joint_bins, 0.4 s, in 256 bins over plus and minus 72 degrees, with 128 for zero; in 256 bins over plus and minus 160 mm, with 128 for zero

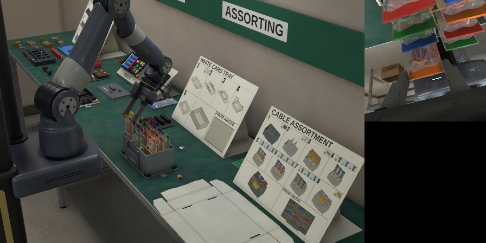R joints -15 46 91 7 82 9, 356 106 171, -62 -5 -78, 6 -100 2, 55. Torso joints 581. Base. Camera -359 -1503 1000, 45 78 -44, 86 -51 0

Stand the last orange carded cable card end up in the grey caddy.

128 134 128 128 122 127 122 128 128 128 128
